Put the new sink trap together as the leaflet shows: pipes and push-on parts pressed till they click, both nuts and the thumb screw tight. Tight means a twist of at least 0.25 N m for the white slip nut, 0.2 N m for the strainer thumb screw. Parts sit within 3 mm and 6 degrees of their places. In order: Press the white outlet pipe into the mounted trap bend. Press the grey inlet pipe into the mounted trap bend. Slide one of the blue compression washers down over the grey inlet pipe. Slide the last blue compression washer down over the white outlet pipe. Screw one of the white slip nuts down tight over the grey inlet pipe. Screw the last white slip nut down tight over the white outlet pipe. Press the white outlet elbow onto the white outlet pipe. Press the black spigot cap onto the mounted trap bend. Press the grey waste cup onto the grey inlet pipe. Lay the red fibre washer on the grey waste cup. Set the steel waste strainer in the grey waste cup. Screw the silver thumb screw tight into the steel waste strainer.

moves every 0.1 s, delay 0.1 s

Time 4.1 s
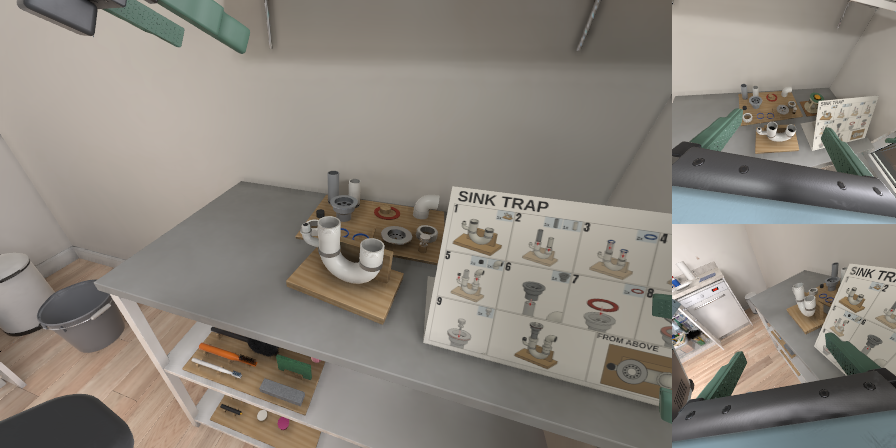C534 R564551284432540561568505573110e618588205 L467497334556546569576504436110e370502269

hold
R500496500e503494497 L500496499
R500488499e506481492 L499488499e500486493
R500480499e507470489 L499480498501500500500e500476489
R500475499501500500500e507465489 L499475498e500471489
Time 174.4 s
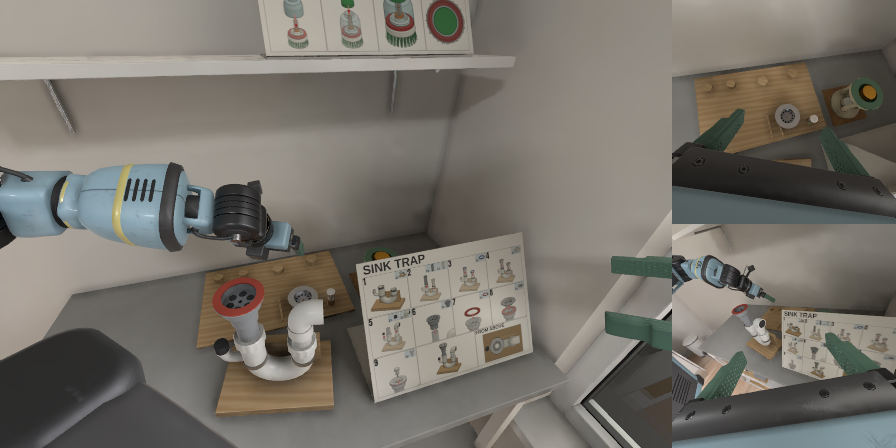C534 R575557305432540561568504573110e629581212 L465600377510580559598501483105e390539317

L505539513497519500500
L505540512497520501500
L505539511497520501500
L505538511497519501500e511514509
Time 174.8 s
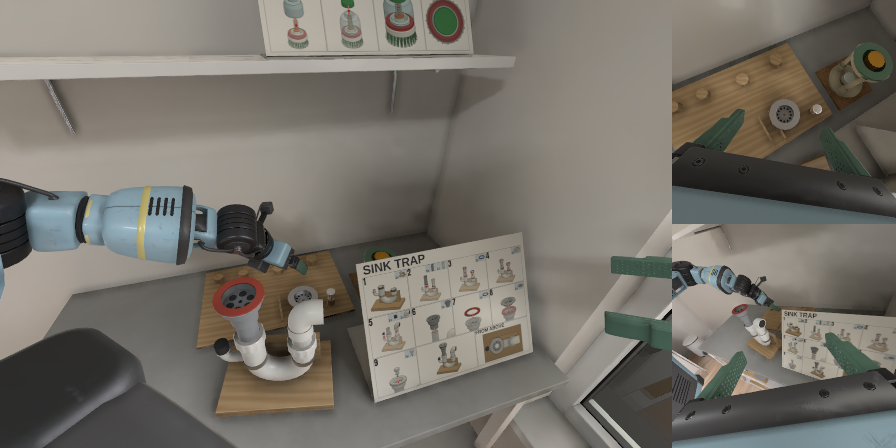C534 R575556305432540561568504573110e629581212 L467617384525583550589501455105e391545319

L505536509497519502500
L505533507498519502500
L505526505498519502500
L503522502498518502500
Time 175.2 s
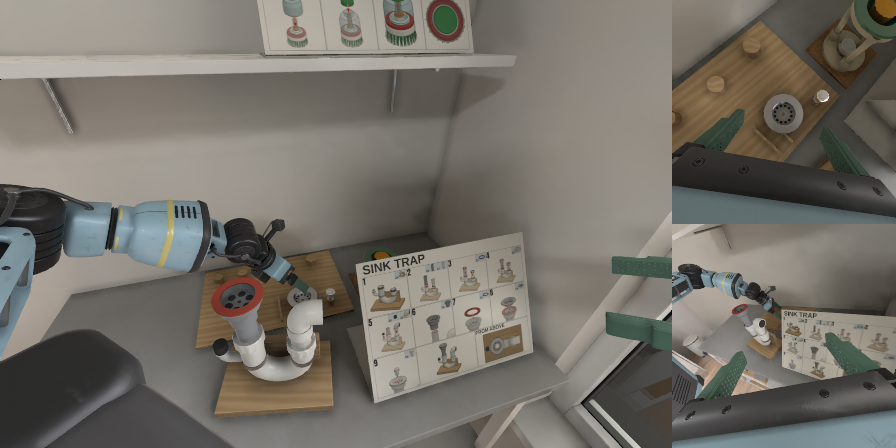C534 R575556304432540561568504573110e629580211 L469632387535585538573500432105e397549323

L502512501499511501500
L501504500
L501500500500501500500
L500500499
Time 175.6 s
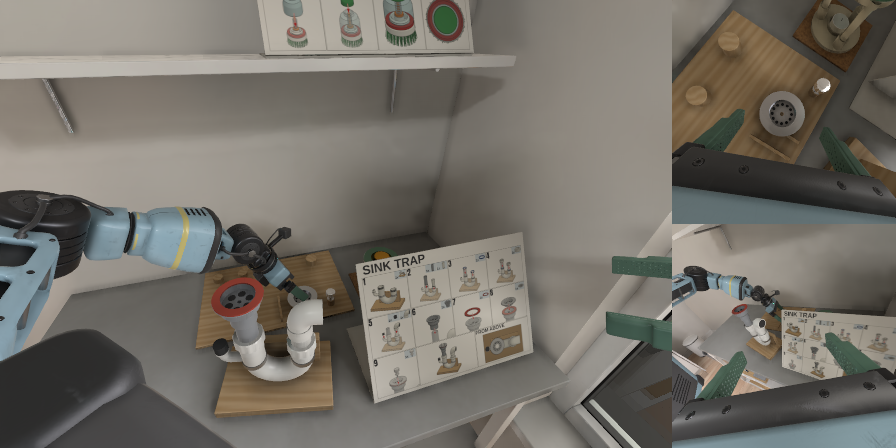C534 R575556304432540561568504573110e629580211 L470639388539587530561500420105e400552325

hold
hold
hold
L507514506
L513528511
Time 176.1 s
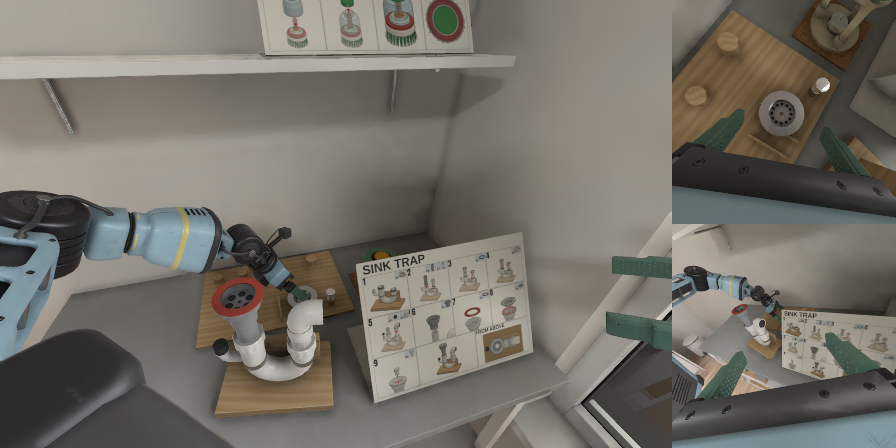C534 R575556304432540561568504573110e629581212 L470639388540587530560500420105e400553325

L514531510
L510524508
L507517505
L504511503
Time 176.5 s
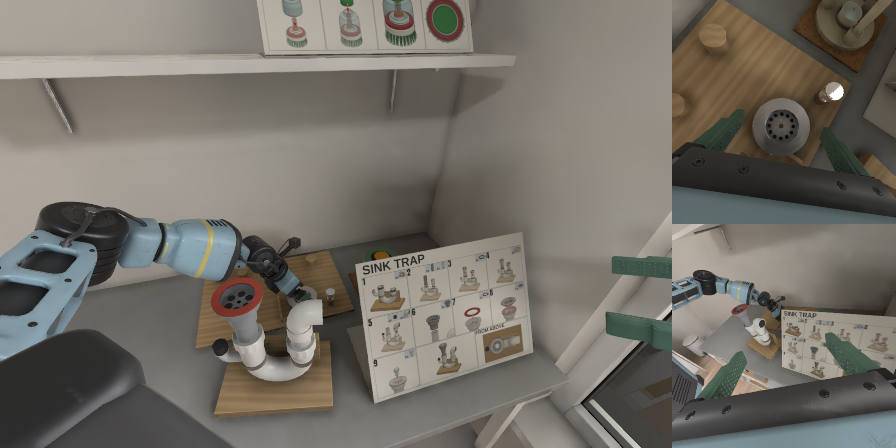C534 R574556304432540561568504573110e629580211 L474650392540587529560500420105e409560329

L502505502
hold
L500500500
L500500500500500500478
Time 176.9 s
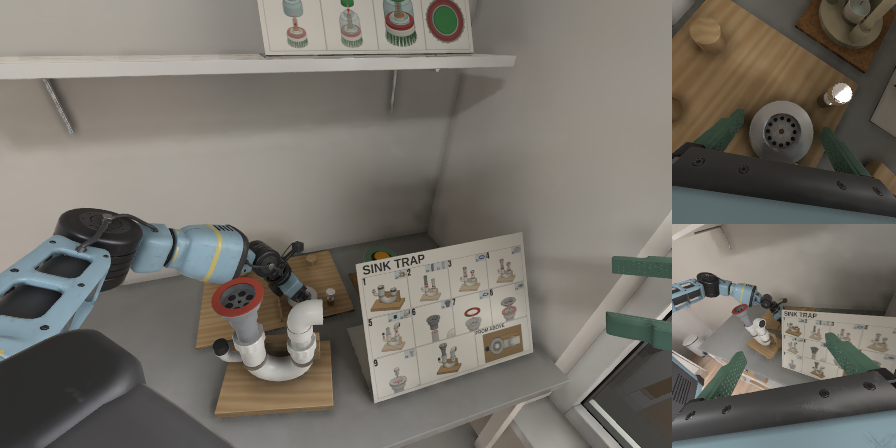C534 R575556304432540561568504573110e629580212 L476653393540587530560500420105e412562329

hold
hold
hold
hold
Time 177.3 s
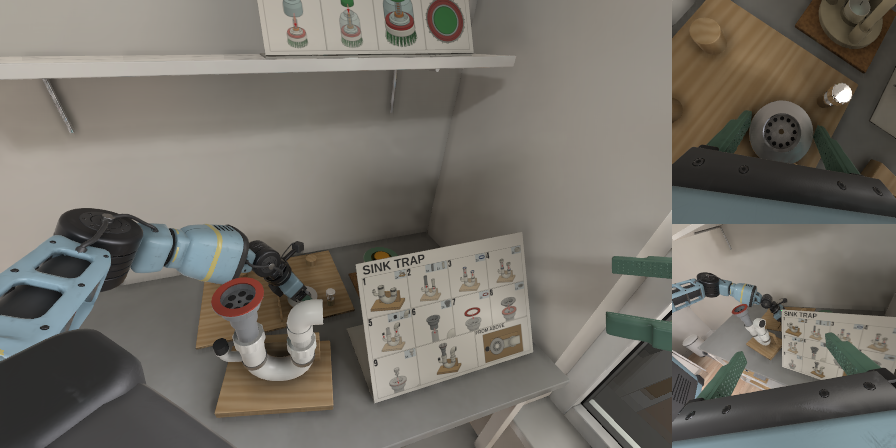C534 R575556304432540561568504573110e629580212 L476653393540587530560500420087e412562329

L500500500500500500495
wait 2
L496484499500496501500
L491468498500491501500
L483458495500486500500e473473490
L476457490500483500500e466478484
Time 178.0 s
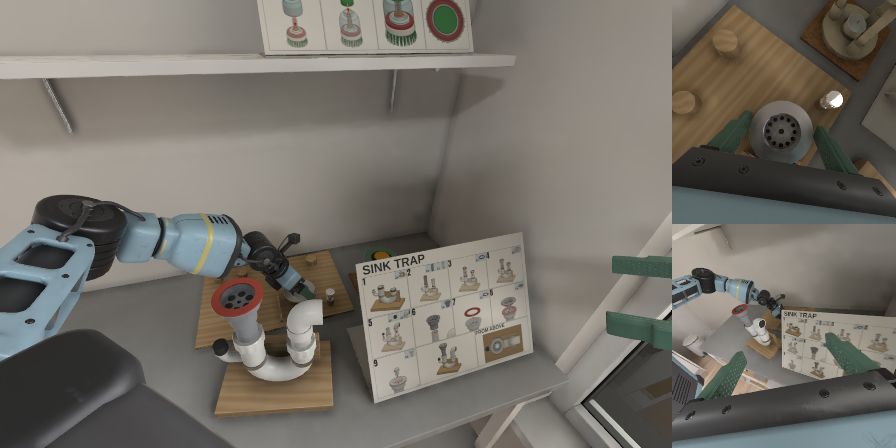C534 R575556304432540561568504573110e629580212 L473644393536587533567500426087e409556329

L472454488500481500500
L471456487500481500500
L471458485500482500500
L471457483500482500500
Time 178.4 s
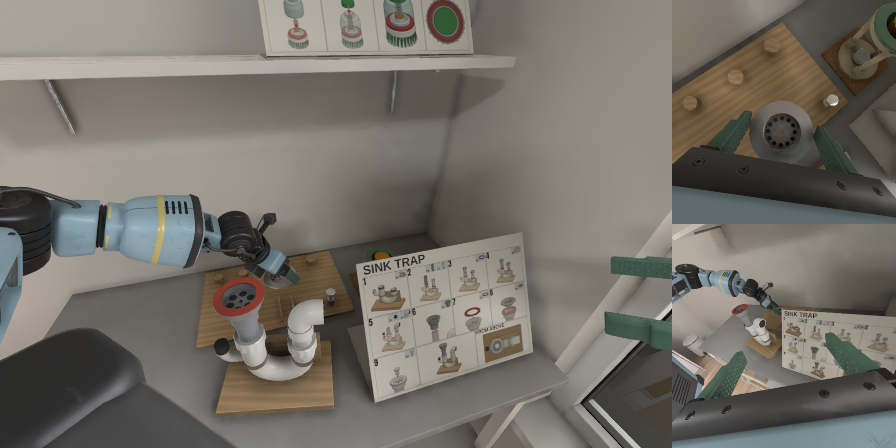C534 R575557305432540561568504573110e629581212 L461625387526587542585500447087e394548321

L472457480499482500500
L474458478499482500500
L476458476499481500500
L478458474499481501500
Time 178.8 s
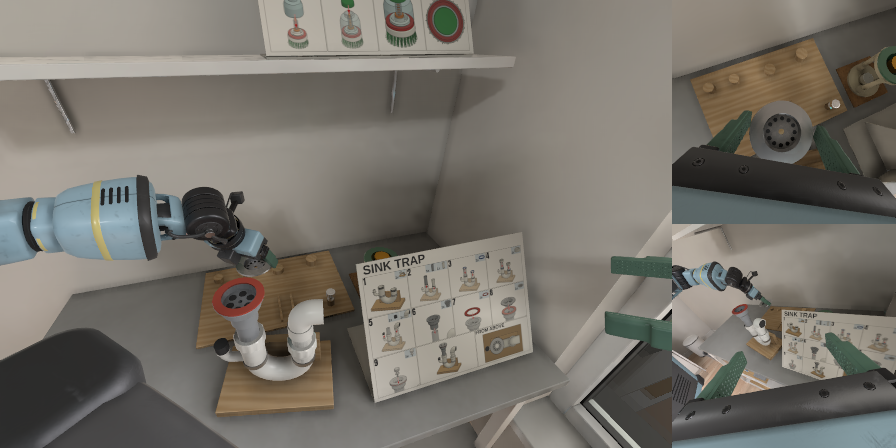C534 R575556305432540561568504573110e629581212 L449606378514587548596500472087e381546310

L482458470500482501500
L487460467500482501500
L493462463499482500500
L501466461499482500500
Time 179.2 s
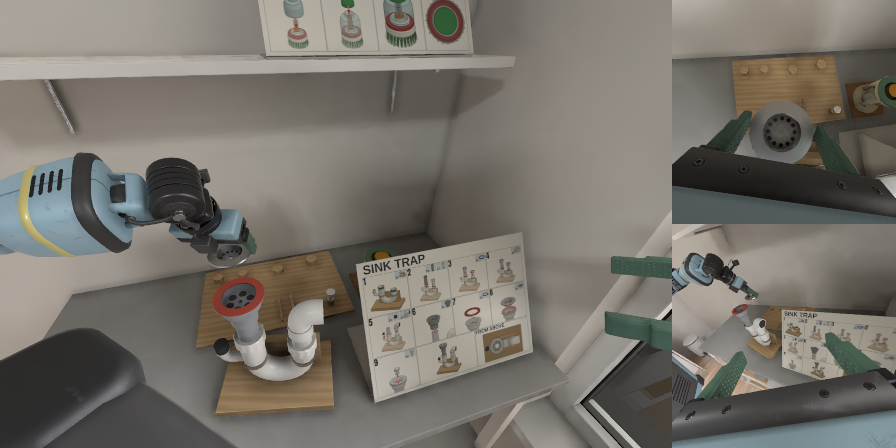C534 R575556305432540561568504573110e629581212 L442588365500586550600500500087e374546303

L510471458499482501500e511482513
L519477457499481501500e520472521
L527485458499481501500e533467529
L533494460499482501500e543464533
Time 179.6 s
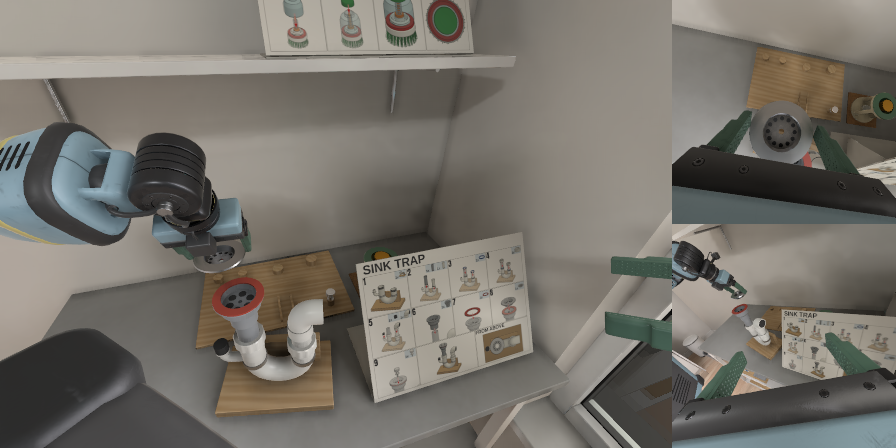C534 R575556305432540561568504573110e629581212 L448576347487586549596499527087e378539306

L537503465499482501500
L537509470499482500500
L529515478499482500500e550478524
L518517486499483500500e539483514
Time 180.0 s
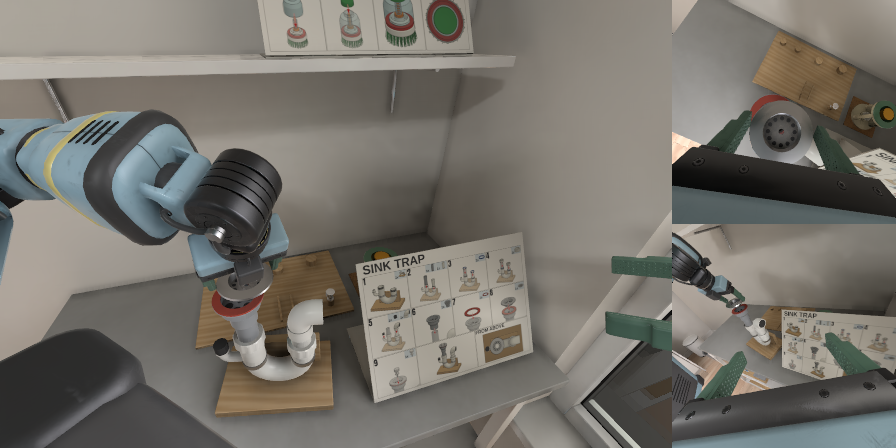C534 R575556304432540561568504573110e629580212 L463578333474587543586500552087e399525320

L508511493499489500500e522489506
hold
hold
hold
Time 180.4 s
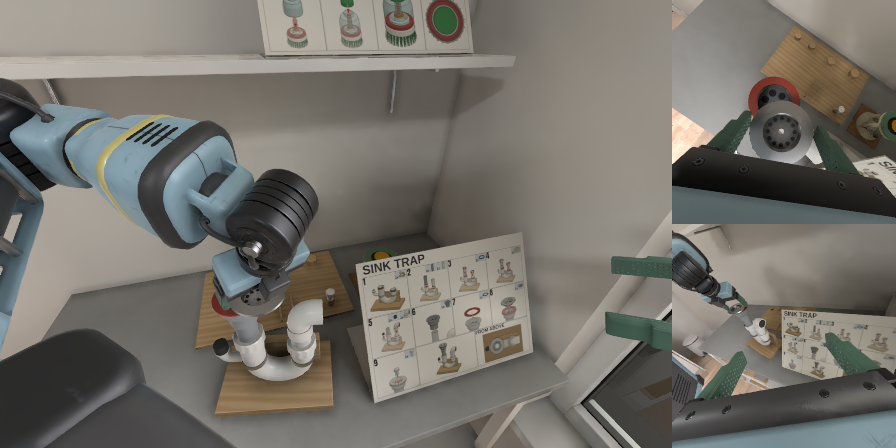C534 R575556304432540561568504573110e629581212 L467582330469587538578500563087e410520324

L489501506
L477501513
L474501514
L479502511
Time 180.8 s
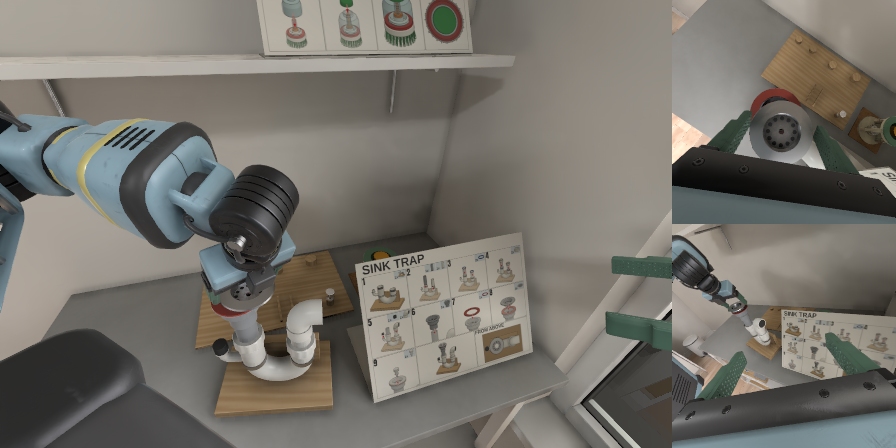C534 R575556304432540561568504573110e629581212 L460582334469587538578501563087e403523322

L489505506500500500500
L497508502
L500510500
L500509500
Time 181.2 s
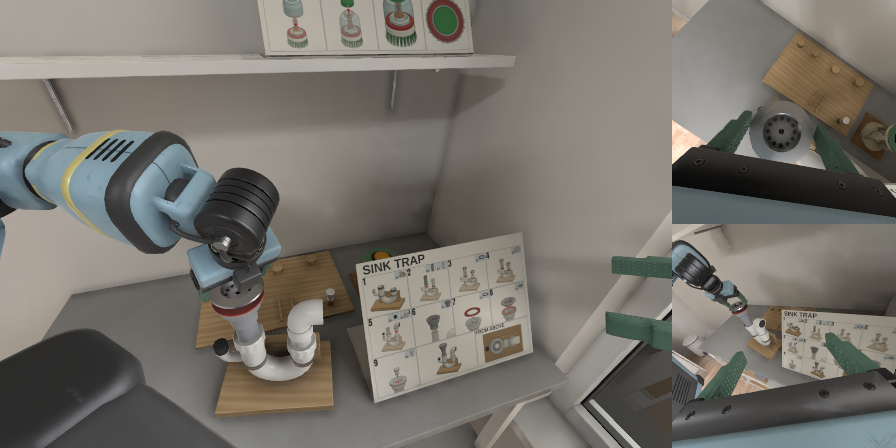C534 R575556304432540561568504573110e629581212 L456585336469587538578500563087e397527320

L500508500
L500506500
L501503499
hold
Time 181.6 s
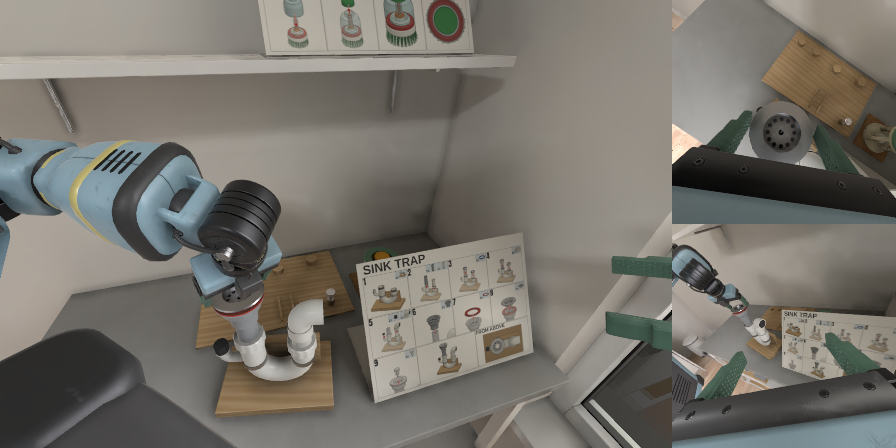C534 R575556304432540561568504573110e629581212 L456588336469587538578500563087e397529320

hold
hold
L501501499500500499514
hold
hold
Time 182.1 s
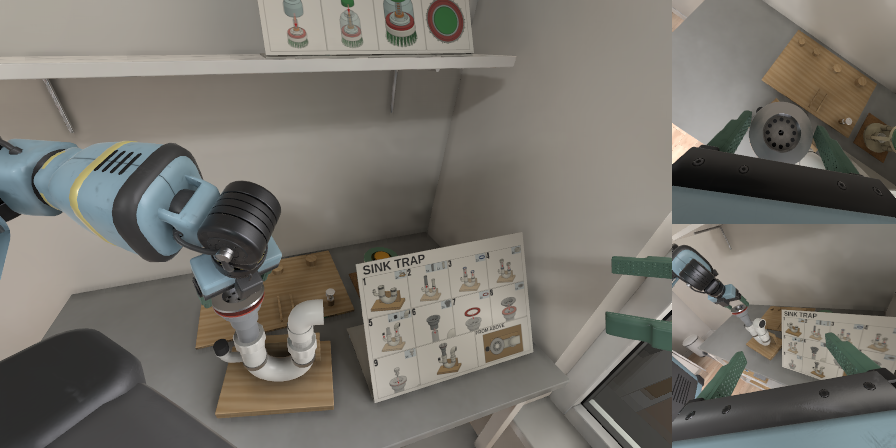C534 R575556304432540561568504573110e629581212 L456588336469587539578500563088e397529320

hold
hold
hold
L502484500499498500500e502489498
L506471503498495499500
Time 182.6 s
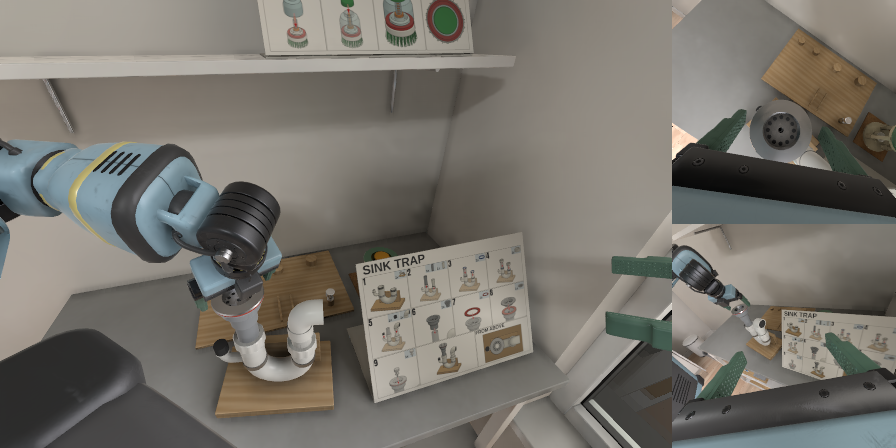C534 R575556304432540561568504573110e629581212 L456588336469587538578500563101e397529320

L515472516497490497500
L523482529495487496500
L528496537495486495500
L528508540496486494460e531499514
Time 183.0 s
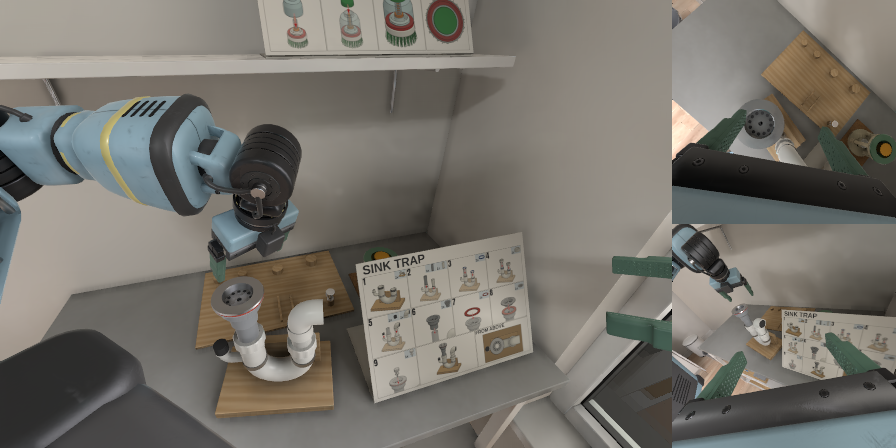C534 R575556304432540561568504573110e629580212 L463577344468591528567501574101e403523322

L527518539496486494460e531503514
L525524538497486494460
L524531536497486494467
L523533534497486493500
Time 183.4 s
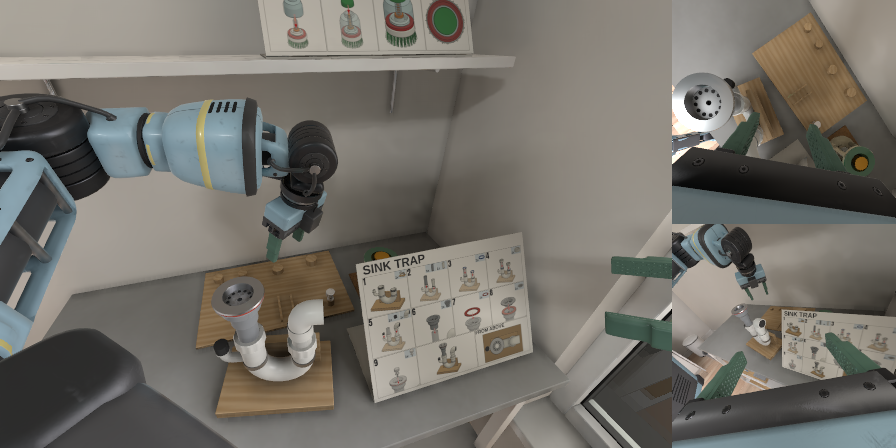C534 R575556305432540561568504573110e629581212 L475586361472595515549501587059e416525328

L521536531498486493500
L520538530499486493500
L519540528499486493500
L519542527499486493500
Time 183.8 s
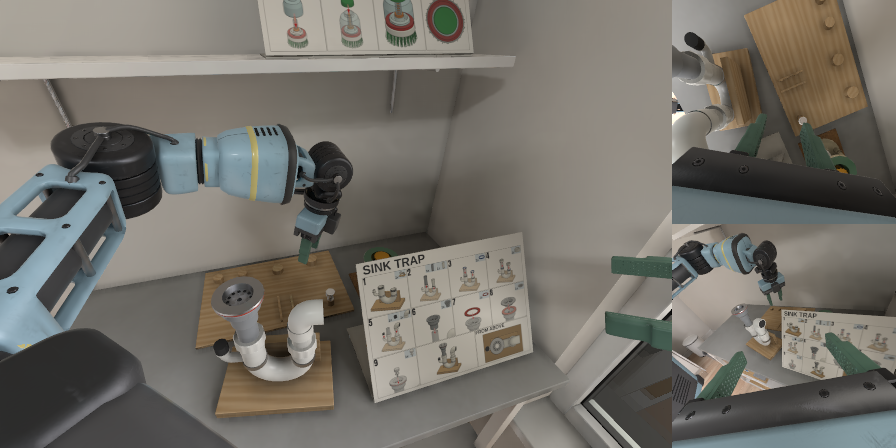C534 R575556304432540561568504573110e629581212 L484601375479598506529501596048e428533333

L517545525499486492500
L516546523500486492500
L514546520500486493500
L512544516500486493500
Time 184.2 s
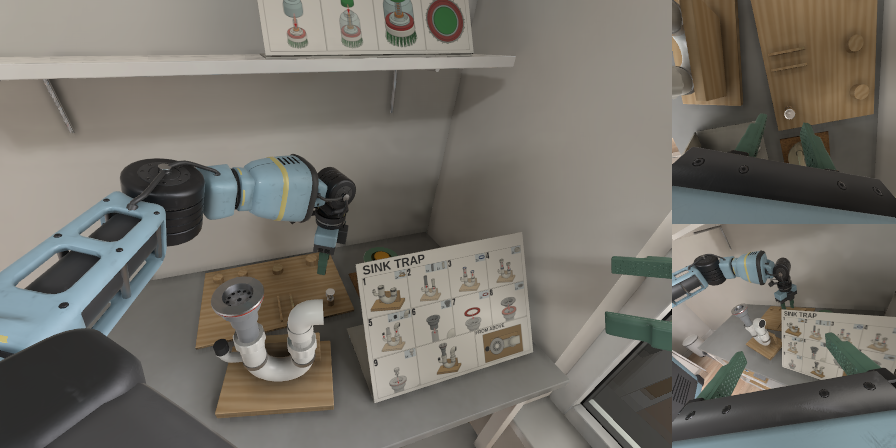C534 R575556304432540561568504573110e629581212 L491620385489599500508501600048e439546336

L509540511501486492500
L505532507501487492500
L502517503501492495500
L501506500
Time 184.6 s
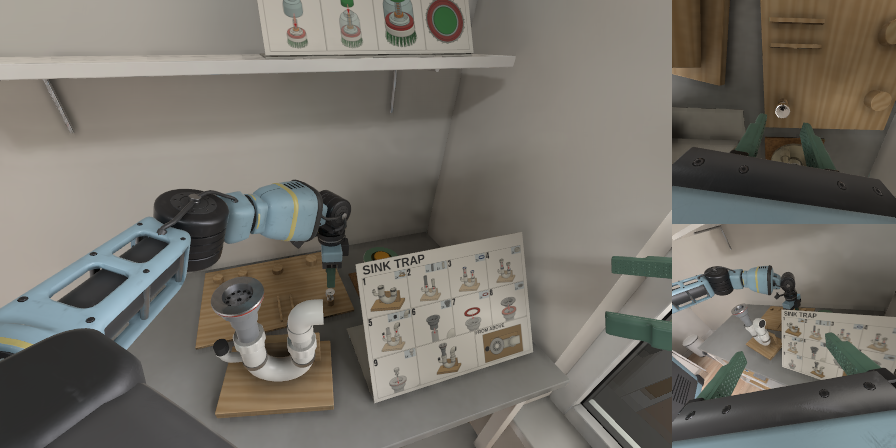C534 R575556304432540561568504573110e629580212 L494635389499600499489501599048e445557335

hold
hold
L497512498
L496524496e501508499
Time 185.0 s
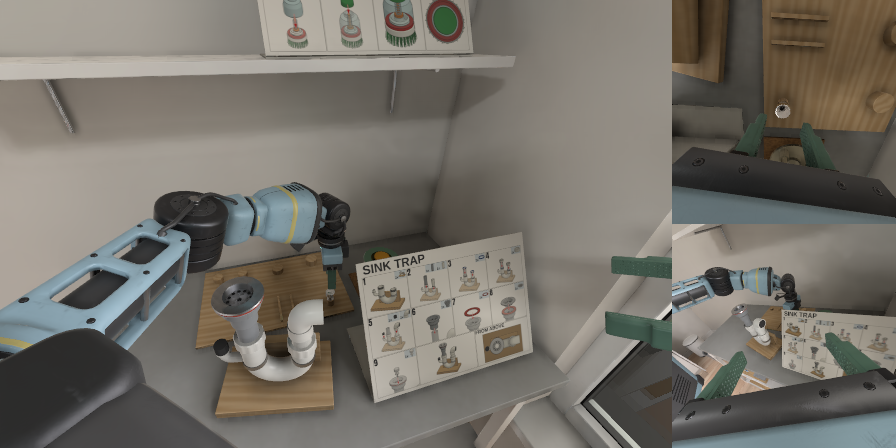C534 R575556305432540561568504573110e629581212 L495636389500600500488500599048e445558335

L497526496
L500520499
L500516500
L500510500
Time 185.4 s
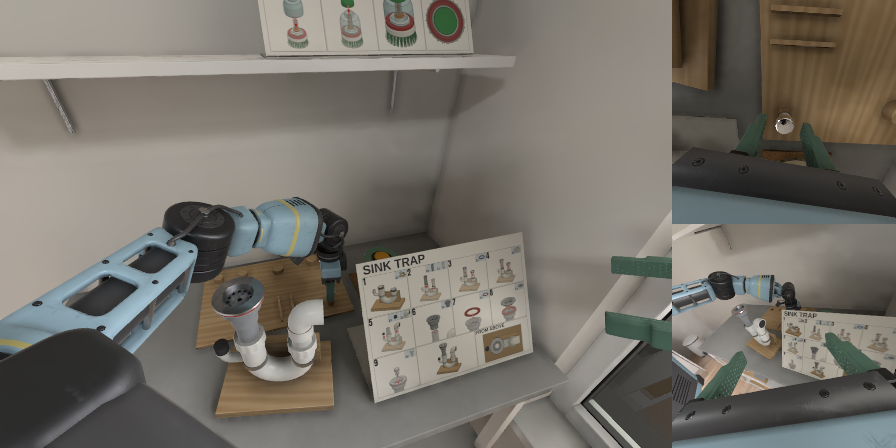C534 R575556305432540561568504573110e629581212 L494646388500600500488500599048e446562335

L500504500
hold
hold
L500500500500500500460
L500500500500500500460
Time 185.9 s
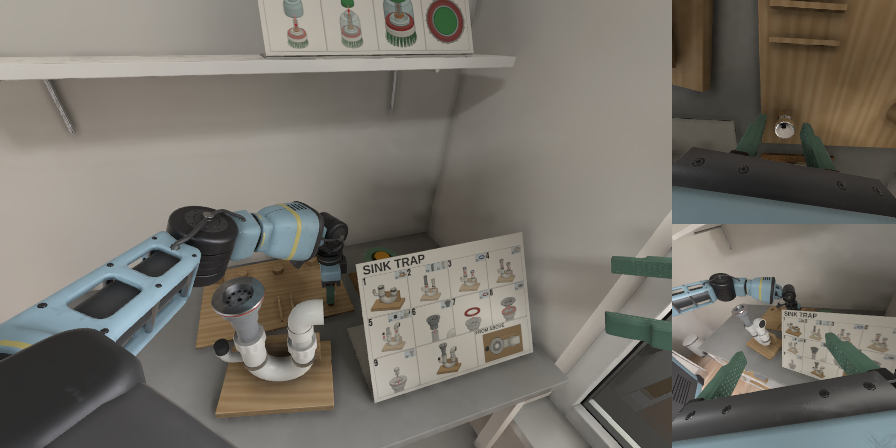C534 R575556305432540561568504573110e629581212 L494648388500600500488500599048e447564334

L500500500500500500460
L500500500500500500467
hold
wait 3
L500484500
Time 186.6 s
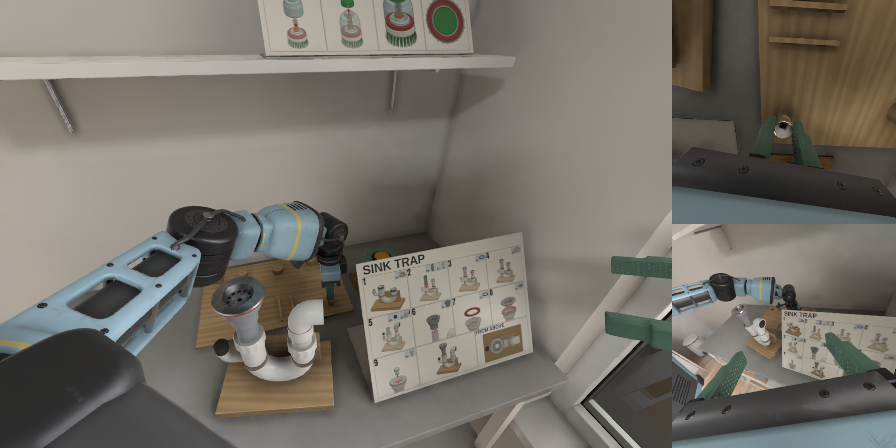C534 R575556305432540561568504573110e629581212 L494648388500600500488500599024e447564334

L499467499500501500500
L495454495500504500500
L491451488499507501500
L489450484499507500500
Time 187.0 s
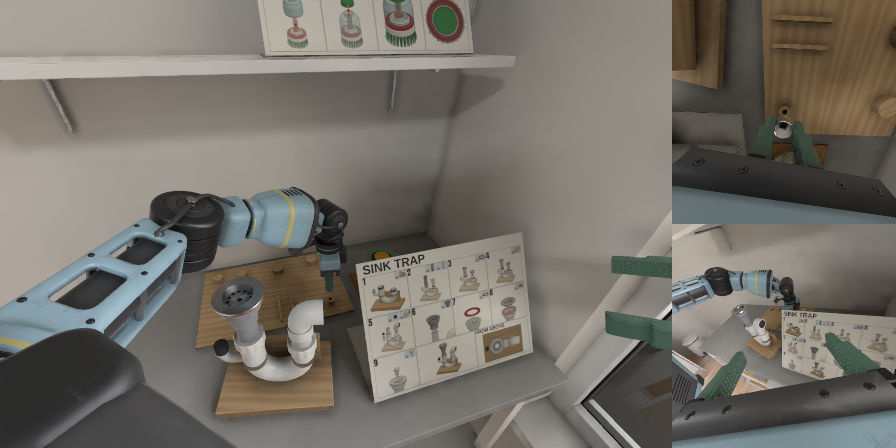C534 R575556305432540561568504573110e629581212 L493636387500600500491500600024e441556335

L487452481499507500500
L485453479500508500500
L484453477500508500500
L482455474499507500500
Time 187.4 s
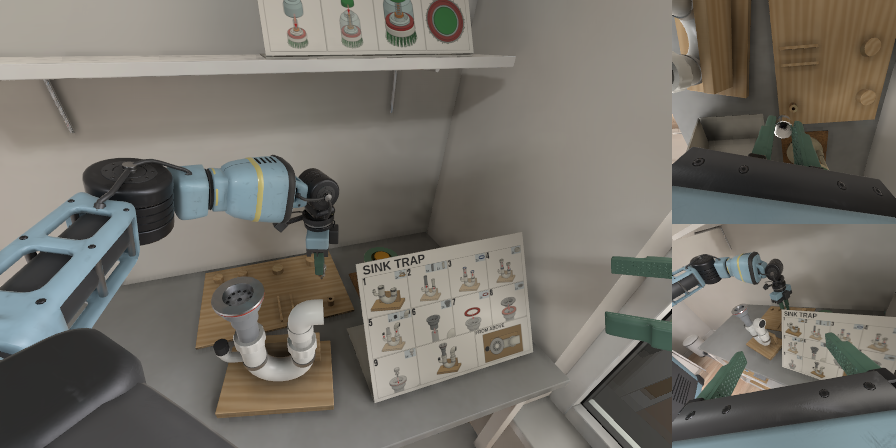C534 R575556305432540561568504573110e629581212 L488615380500600501502499600024e427544334

L481457473499507501500
L481459472499507501500e472480488
L480460470499508500500
L478462467499508500500
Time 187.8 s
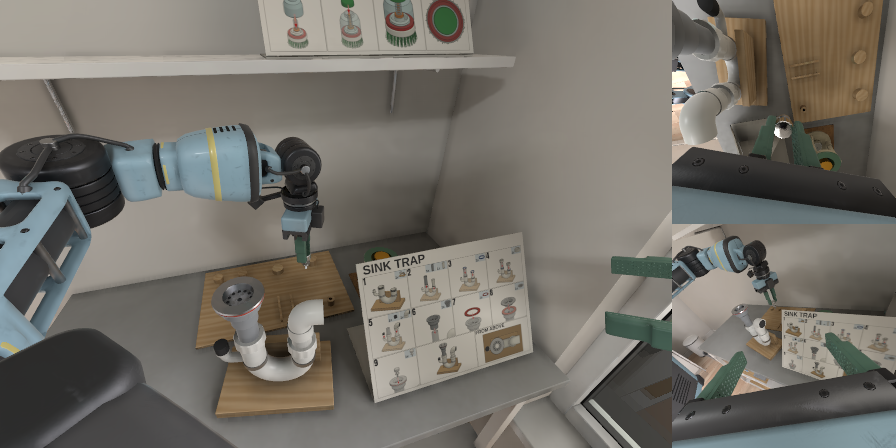C534 R575556305432540561568504573110e629581212 L480596368500600501513499599024e414535330

L476464465499507500500
L475468464499507501500
L474473462499508501500
L474480460499508500500
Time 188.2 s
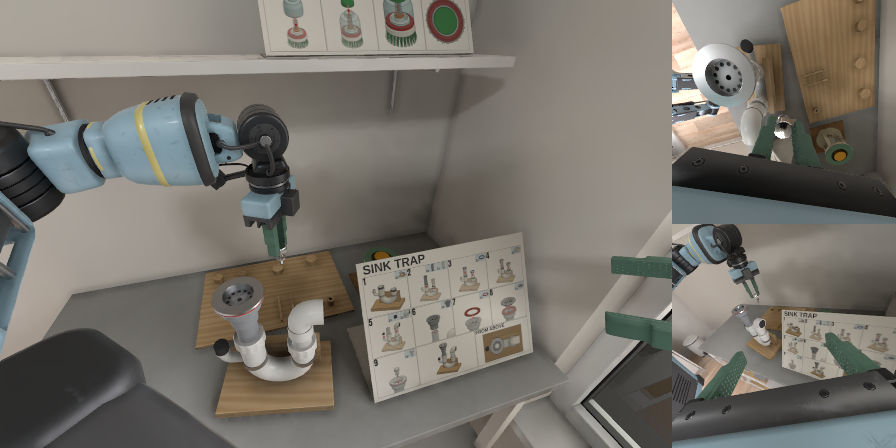C534 R575556305432540561568504573110e629581212 L470580353500600501524499597024e400531322

L474488461499507500500
L478500468499507500500
L485509478499507500500
L493509489499505501500
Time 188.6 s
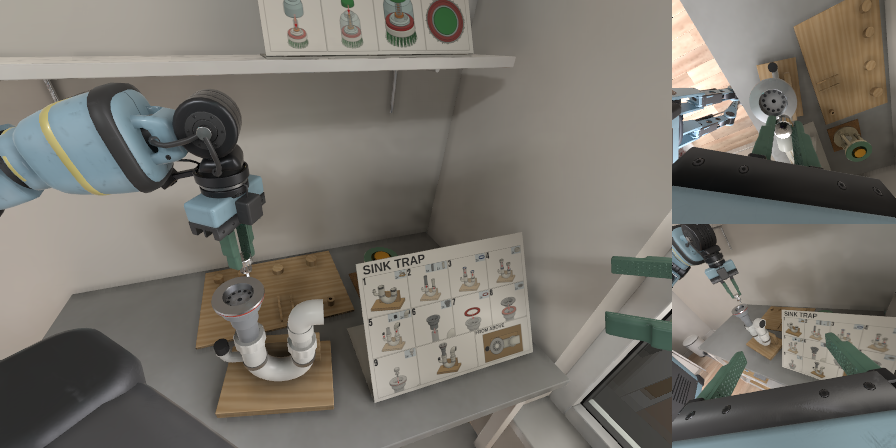C534 R575556305432540561568504573110e629581212 L459575337500600501535499594024e387534314

L498503496
L500500499
hold
L499502500
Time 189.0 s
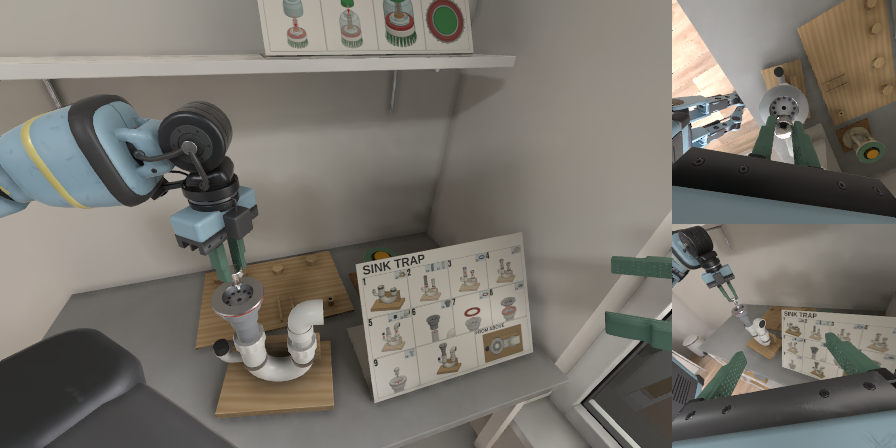C534 R575556305432540561568504573110e629581212 L457577334499600500539500592024e385535313

L498509501
L497516501e496503497
L498516501
L500513500500500499500
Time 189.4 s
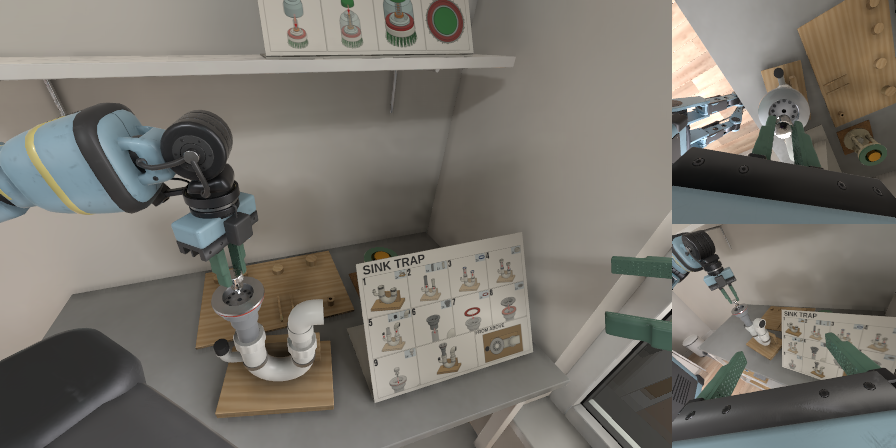C534 R575556305432540561568504573110e629581212 L456581334499600500539500592024e384536312

L500512500
L500511500
L500509500
L501509500
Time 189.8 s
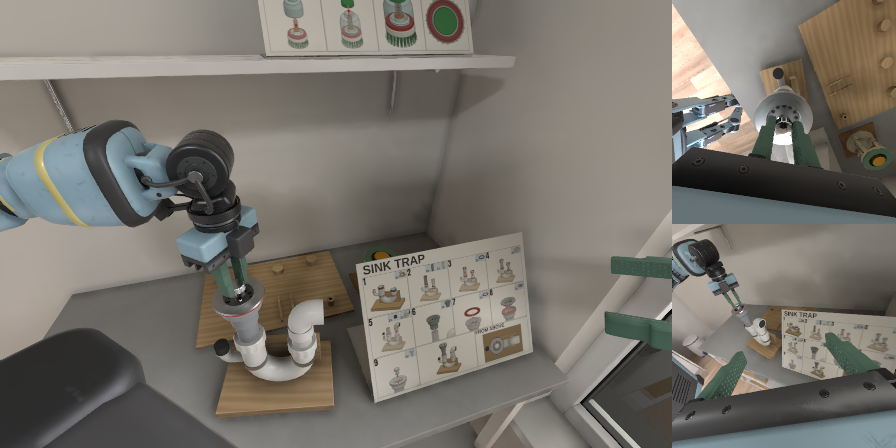C534 R575557305432540561568504573110e629581212 L456586335500600500539500592024e384538312

L501506499
hold
hold
hold
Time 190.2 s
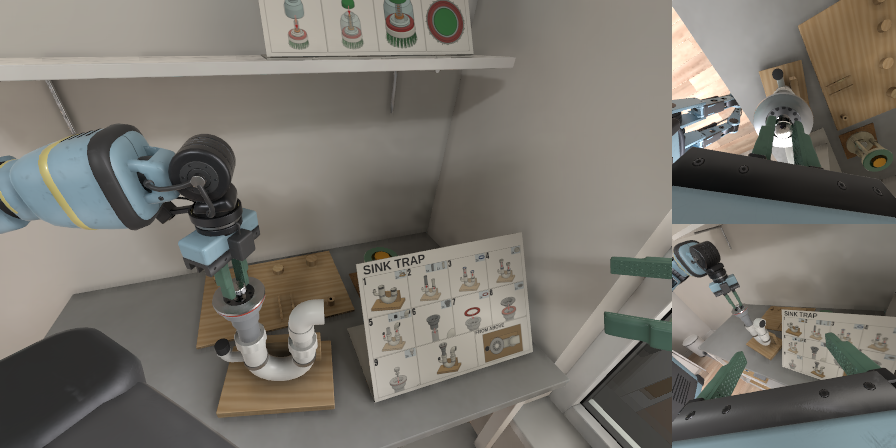C534 R575557305432540561568504573110e629581212 L456587335500600500539500592024e384539312

L501506499499522500500
L501506499499545500500
L501506499499554500500
L500506499499554500500e498501499
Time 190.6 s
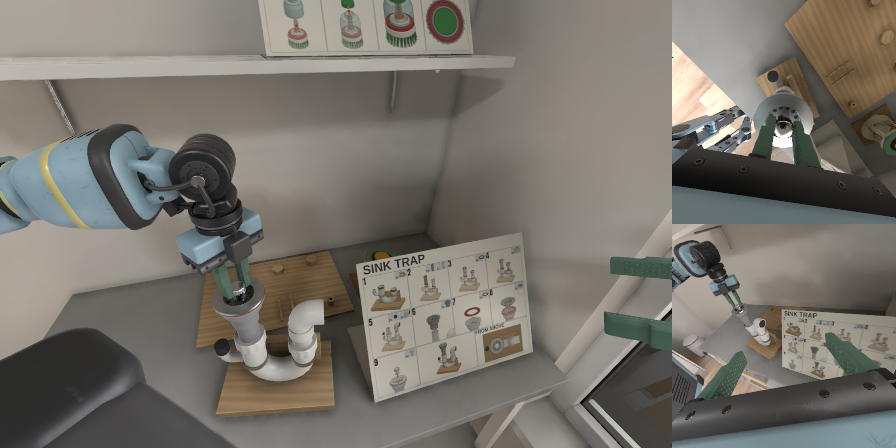C534 R575557305432540561568504573110e629581212 L456587335500600500566500575023e384539312

L500506498499554500500e499499499
L500506498499554500500e501501500
L499506498498555501500e499502500
L499506498498555501500
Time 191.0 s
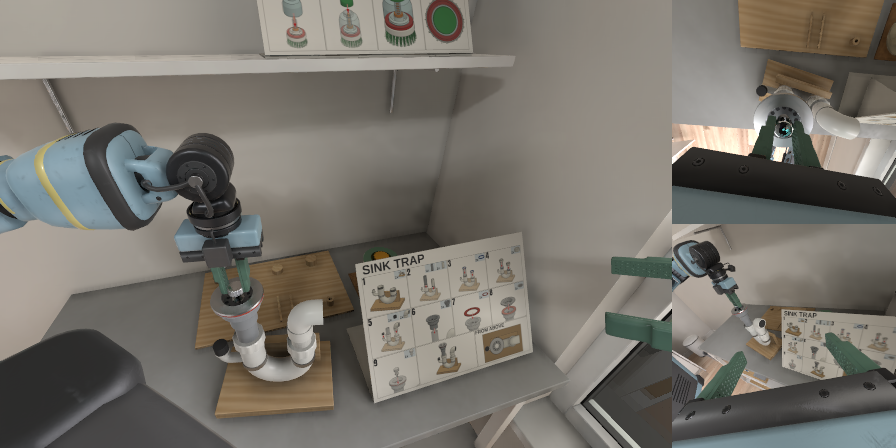C534 R575556304432540561568504573110e629581212 L456587335500600501600500504023e383539312

L498506498499554501500
L498506498499554501500
L497506498499555501500
L497506499499555501500e501500500
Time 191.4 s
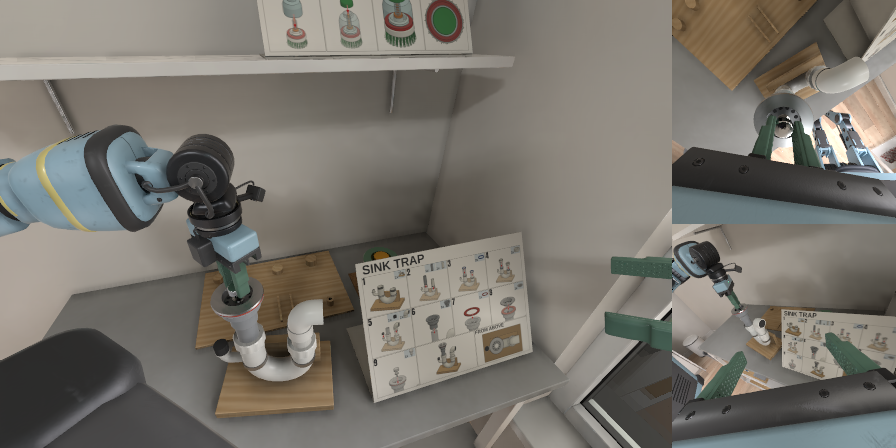C534 R575557305432540561568504573110e629581212 L457587335501600501572500431023e383540312

L497506499499555502500e500499500
L496506499499554502500e500501500
L496506500499554501500e501501500
L496506500499554501500
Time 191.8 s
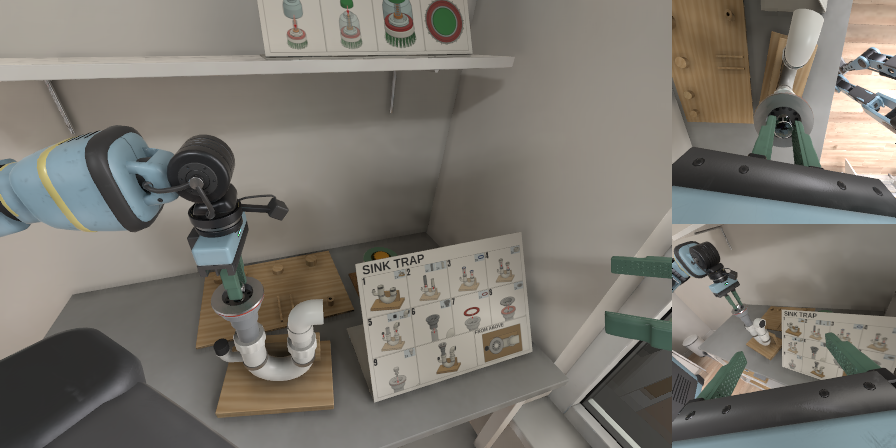C534 R575556305432540561568504573110e629581212 L457587335501600501499501400023e383540312

L496505501500554501500
L496505501500554501500
L497505502500554502500
L497505502500554502500
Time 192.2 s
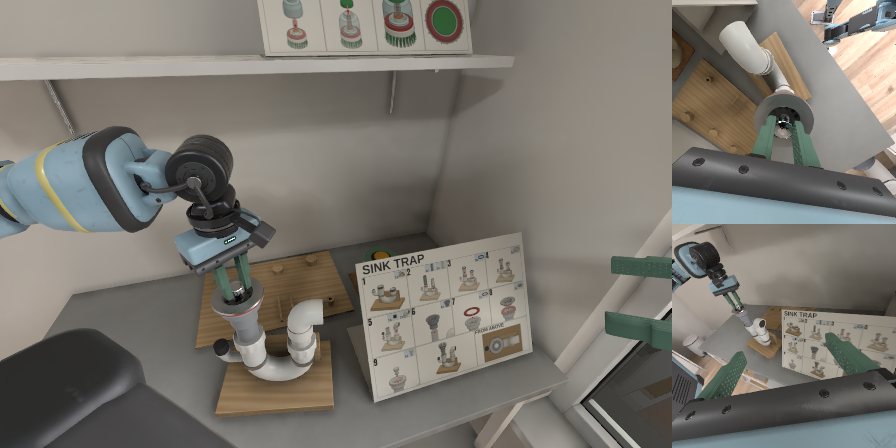C534 R575556305432540561568504573110e629581212 L457587334502600500427501431023e383540312

L498505502500555501500e500500500
L498505502499554501500e500498500
L499505502499554501500
L499505502500555501500
